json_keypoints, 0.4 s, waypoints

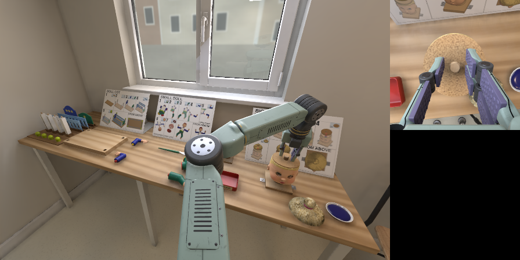R 882 -150 175, 35 -5 -93, -12 -99 0, 32. Base. Head 20 28. Camera 242 31 574, 83 30 -47, 34 -94 0
{"arm": {"points": [839.5, -144.7, 287.3, 884.9, -124.5, 175.0, 878.7, -175.9, 175.2]}, "base": [0.0, 0.0, 0.000], "head": [0.351, 0.489]}

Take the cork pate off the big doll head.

{"arm": {"points": [838.8, -144.5, 283.4, 884.7, -123.9, 171.4, 878.5, -175.9, 171.5]}, "head": [0.349, 0.488]}
